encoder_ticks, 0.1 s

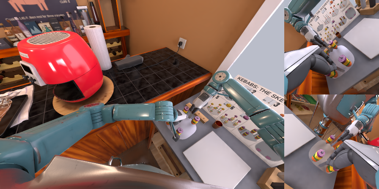R joints 56 35 -49 68 93 -103 -102, 448 -248 132, 0 0 -100, -63 78 0, 0, tips 15 41 124, 16 52 126, 6 44 65. L joints 52 4 -78 103 28 -75 38, 352 -129 133, 0 0 -100, -63 78 0, 0, tips 15 -42 124, 16 -53 125, 6 -44 67. Torso joints 428. Base. Head 9 49. Camera 111 11 622, 65 10 -75, 15 -99 0
2684,2451,1487,2824,3101,874,884,0,15,41,124,16,52,126,6,44,65,2642,2098,1158,3223,2370,1193,2485,0,15,-42,124,16,-53,125,6,-44,67,428,0,0,2048,2145,2602

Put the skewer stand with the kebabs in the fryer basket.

2731,2481,1469,2872,3154,853,936,0,20,78,102,26,13,101,6,44,63,2688,2087,1183,3263,2415,1130,2501,0,20,-78,102,25,-16,101,6,-44,64,427,0,0,2048,2146,2602
